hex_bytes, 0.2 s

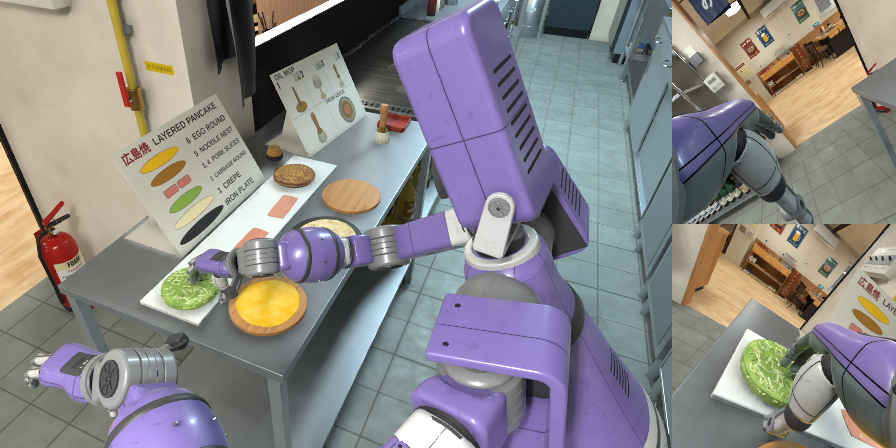R -277 775 773, -25 96 15, -82 -29 50, 65, tips 15 7 124, 21 87 125, 4 87 125, -13 87 121. L -369 634 419, -31 94 14, 86 34 -38, 96, tips 15 12 123, 21 -106 124, 4 -106 125, -13 -107 122. Base. Camera 824, 1 60 80, 100 -2 0

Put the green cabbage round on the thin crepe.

7FD7CF8A87E47F08215847FF80E8008017F48007FF7F18008007F1800800800800800800800000800800800800800800800800800800800800800800800
